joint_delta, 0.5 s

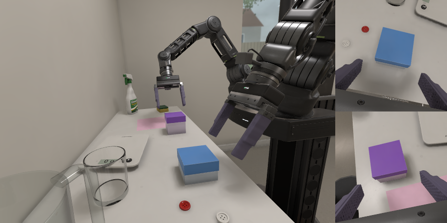R joints -23 25 -18 104 26 53 81, 501 -23 108, 0 55 -84, 100 0 0, 110. L joints 31 -11 3 141 2 12 145, 428 351 78, 54 0 -84, 0 -100 0, 110. Torso joints 538. Camera 597 672 239, -11 -97 -23, -99 13 -7

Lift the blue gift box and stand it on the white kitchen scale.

R509552518513526440474486 L492594488490516412476480
